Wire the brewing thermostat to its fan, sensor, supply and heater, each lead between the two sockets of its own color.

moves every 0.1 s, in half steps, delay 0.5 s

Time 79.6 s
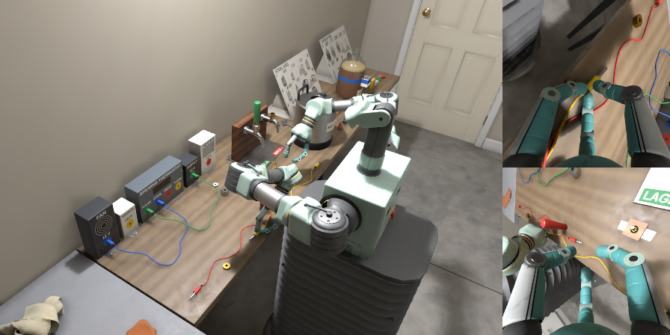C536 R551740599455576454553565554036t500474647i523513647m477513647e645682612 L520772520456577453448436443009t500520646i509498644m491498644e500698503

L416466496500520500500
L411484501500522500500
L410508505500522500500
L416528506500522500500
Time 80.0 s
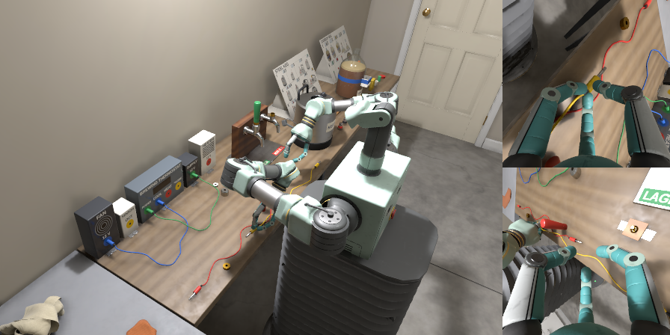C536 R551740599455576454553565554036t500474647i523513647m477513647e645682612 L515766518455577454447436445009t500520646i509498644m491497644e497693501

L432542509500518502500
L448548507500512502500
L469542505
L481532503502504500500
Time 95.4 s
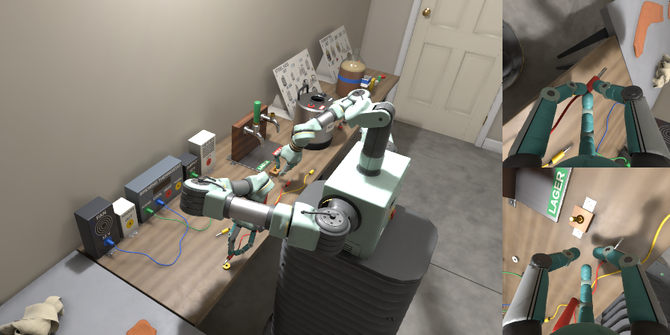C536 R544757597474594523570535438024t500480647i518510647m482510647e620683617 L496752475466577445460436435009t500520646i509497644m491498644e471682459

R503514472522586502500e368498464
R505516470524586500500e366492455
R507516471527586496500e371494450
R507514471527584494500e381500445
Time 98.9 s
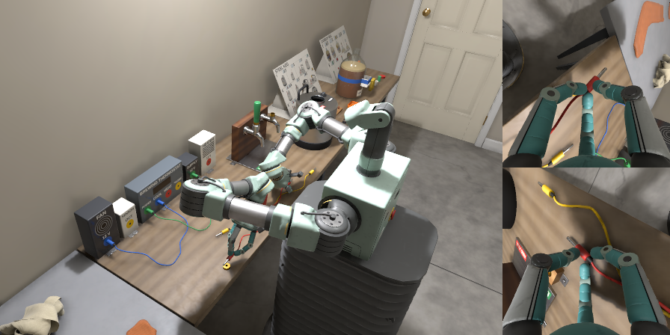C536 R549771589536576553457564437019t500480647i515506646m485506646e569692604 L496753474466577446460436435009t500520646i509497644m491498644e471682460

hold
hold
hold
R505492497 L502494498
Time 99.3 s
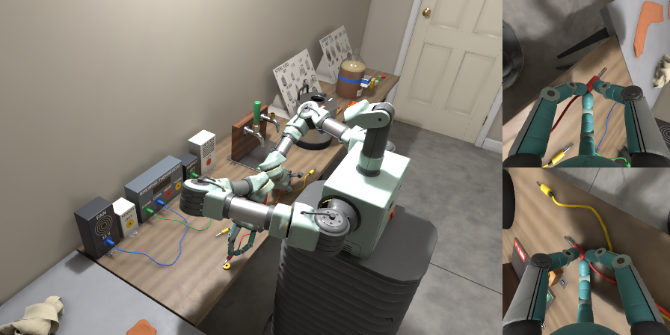C536 R550772590536576553457564437009t500480647i509502644m491502644e569692604 L496753474466577445460436435009t500520646i509497644m491498644e471682460

R509482495 L504490499
R518462489 L507482495
R530442481 L509476493
R545420471 L514466490
R557400463e515426509 L518458489
R561386462e517414507 L520450487
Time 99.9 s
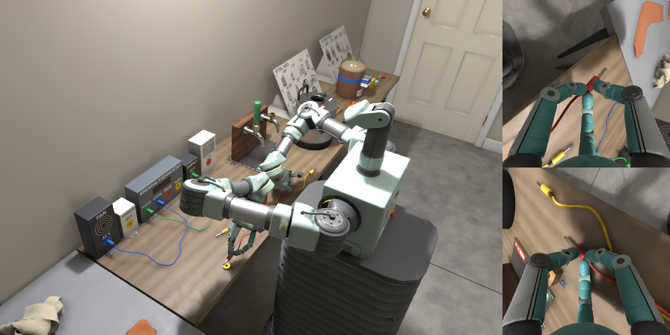C536 R550772590536577553457564437010t500479647i509502644m491502645e569692604 L496752474466577445460436435009t500520646i509497644m491498644e471682460

R561374462e516406501 L520444487
R554366469 L518432487
R545362475 L518418487
R528362489 L510402490
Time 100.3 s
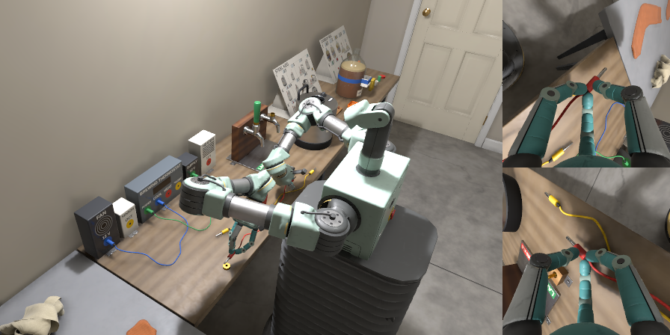C536 R553765587536577553457564437010t500479647i509503645m491503645e570688605 L497750474466577445460436435009t500520646i509497644m491498644e471680459

R512366500500500498500 L499392496
R485378518500494498500 L474394512500506500500e523388469
R460396534500486498500 L452404530500514500500e533378473
R431422547500472498500 L428426553500528502500
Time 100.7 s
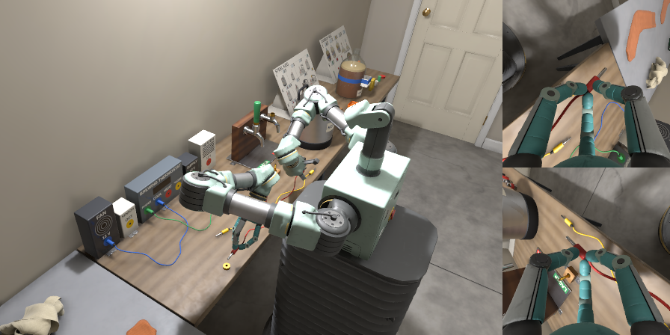C536 R562747582536577553457564436010t500479647i509503645m491503645e573674606 L500741472466577446459436435009t500520646i509497644m491498644e471675459

R409444556500458500500 L411446568498542502500
R393466557502446500500 L403466583498554502500
R383480555502438500500 L401480593498562502500
R376494548504436501500 L404492601500564502500
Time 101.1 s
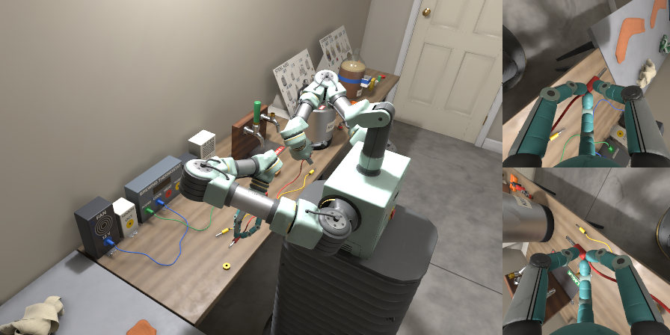C536 R565727581536577553457564436010t500479647i509503645m491503645e580657605 L500726472466577446459436435009t500520646i509497644m491498644e473662456

R373502541502436500500 L407502606500564502500
R370512535502438500500 L410512613499564504500
R369520531502438500500 L414520615501562504500
R370530525502438502500 L419530616502562502500
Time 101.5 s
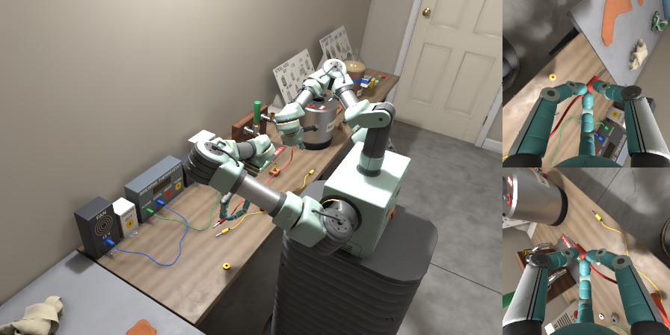C536 R555717588528577558467564430010t500479647i509503645m491503645e583646602 L489717480458577451450436442009t500520646i509497644m491498644e478646454

R371536521502438502500 L423538617502562502500
R371546517502438502500 L428548616500562502500
R376556515502438502500 L432558614502564502500
R380568512502436502500 L437570609502566502500
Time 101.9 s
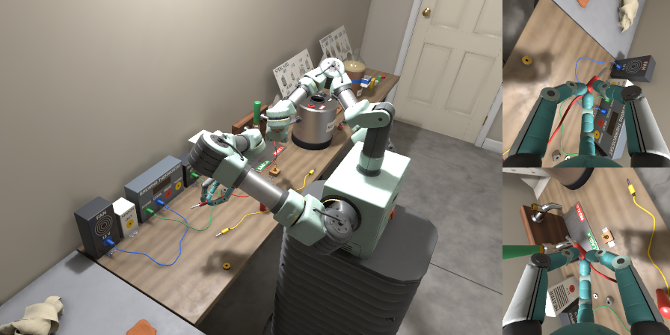C536 R532716597505576564496565424010t500479647i509503645m491503645e581646600 L472716498443576469433435465009t500520646i509497644m491498644e480644457

R389580510500432502500 L442582602502568502500
R402596506500430502500 L450596591502570502500
R414608504500430502500 L458608580502570502500
R431616502499436504500e503602521 L467618563502564500500
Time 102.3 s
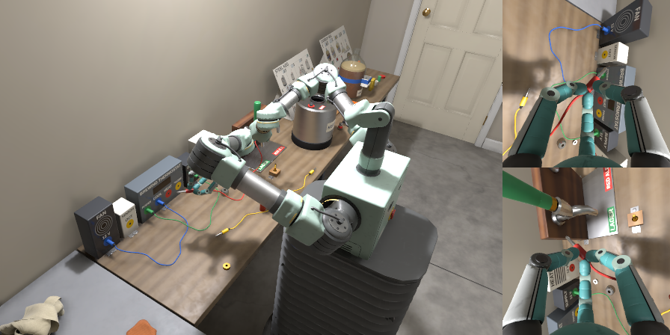C536 R511722601484576563520565427010t500479647i509503645m491503645e576652601 L459722517435575489425434488009t500520646i509497644m491498644e479650461

R447618501499444504500 L476620549504556501500
R464608500500456502500 L484610532504544501500
R478594498500470502500 L490596521504530501500
R488568498 L496570511502518500500
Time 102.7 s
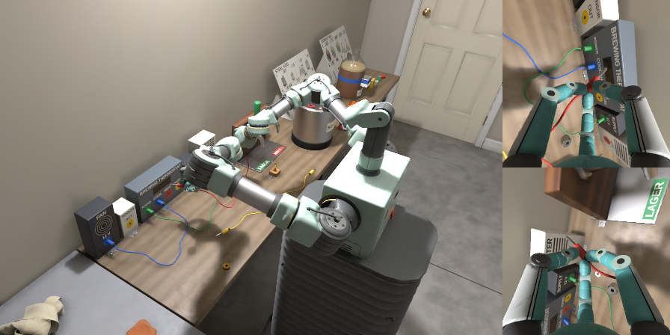C536 R492733604463576554544565439010t500479647i509503645m491503645e572664603 L449733535435575512427434515009t500520646i509497644m491498644e475662464

R496546497500492502500 L499548506
R498524498
hold
L502502498
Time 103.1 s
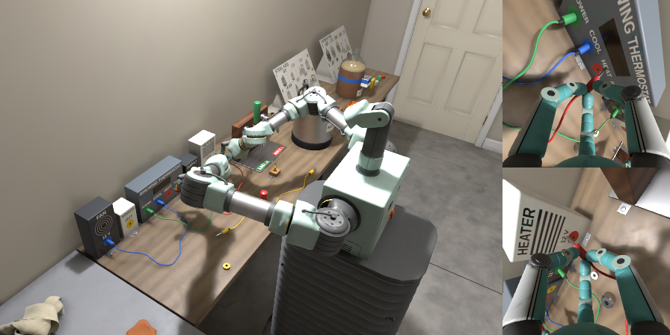C536 R482751604448575540561566455010t500479647i509503645m491503645e573679606 L444751545441574532435433537009t500520646i509497644m491498644e471678461

hold
hold
hold
R500496500 L498496500
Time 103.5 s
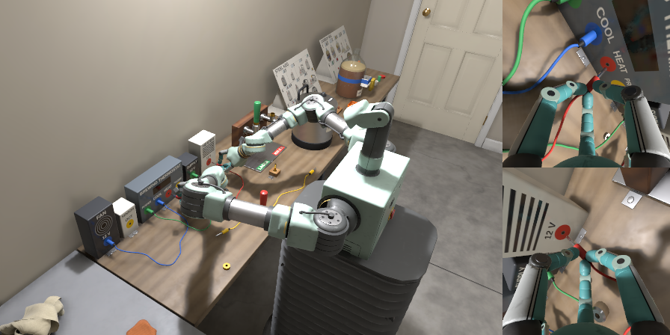C536 R480761604444575536563566460010t500479647i509503645m491503645e573686606 L444761547444574537438433541009t500520646i509497644m491498644e471686461

R496496501502500502500 L494498501e503498509
R491496505 L489498504500502500500e503502509
R487496508501502504500 L485498506
R484496509 L485498508498502498500
R484496509 L485496508
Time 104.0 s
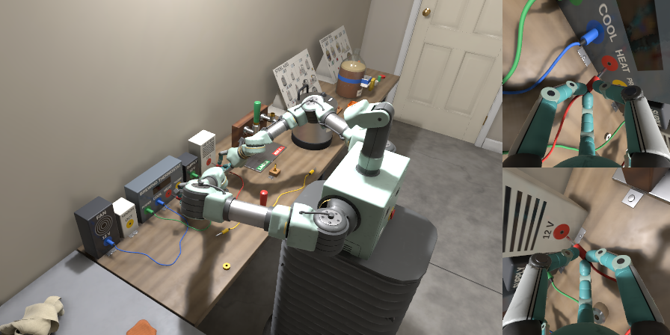C536 R480761604444575535563566460010t500479647i509503645m491503645e572687606 L444761547444574537438433541009t500520646i509497644m491498644e471687461

R487496508502500500500 L487496506
R491496507 L491496505500500500500
hold
R498496500
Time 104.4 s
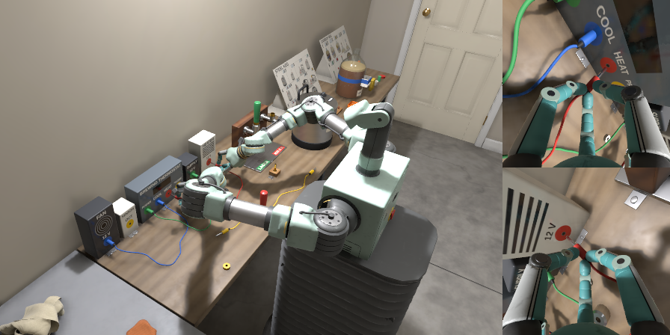C536 R478761605443574536563567460010t500479647i509503645m491503645e572687606 L442761548444574538439433541009t500520646i509497644m491498644e471686462

hold
L500498498
hold
hold
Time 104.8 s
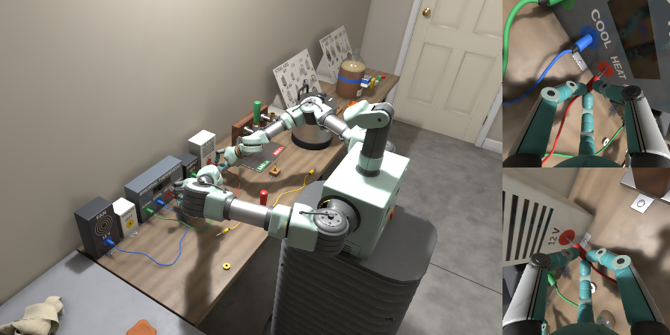C536 R476761607443574537562568460010t500479647i509503645m491503645e571688605 L440761549445575537438434542009t500520646i509497644m491498644e472687463

R498498500 L500496500
R496496501 L495494503
R489496504e487498492 L491494507
R487494508 L487494508
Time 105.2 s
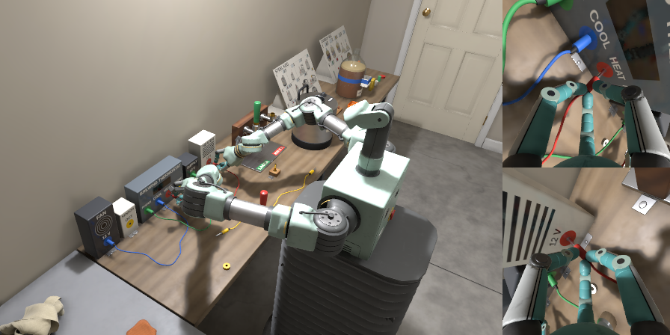C536 R476761607443574537562568461010t500479647i509503645m491503645e570688605 L439761549445575537438434542009t500520646i509497644m491498644e472687463

R484494509 L484494509
R482494511 L482494509
R480494511 L478494510
R480494513 L478494512
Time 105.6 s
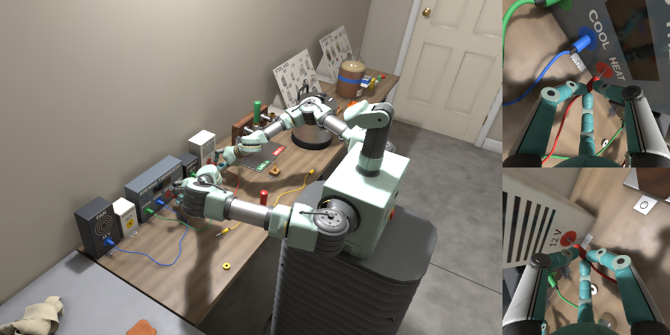C536 R475761607443574537562568461010t500479647i509503645m491503645e570688605 L439761550445575537438434542009t500520646i509497644m491498644e472687463

R480494513 L478494512
R477494514 L476494512m510504495
R475494516i491496495m509495495 L471494513i490507494
R473494518i491495495m509494495 L469494515m510507494
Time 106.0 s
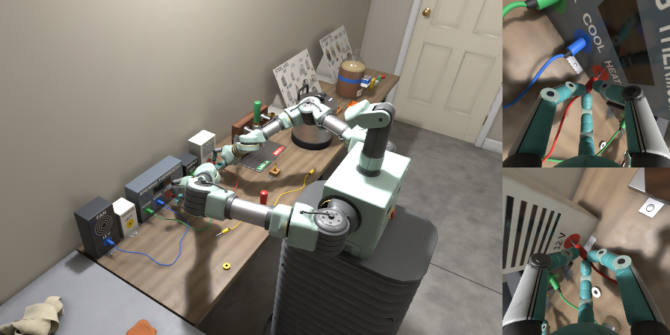C536 R473761608443574537562568461011t500479647i509504645m492504645e568687604 L437761551445575537438434542010t500520646i508495644m491496644e472687464

R475494516 L469494515i490508495m510507495
Ri491494495m509493495 L478496512
R491496507i491494495m508493495 L489496506
R497498504m509492495 L496498501
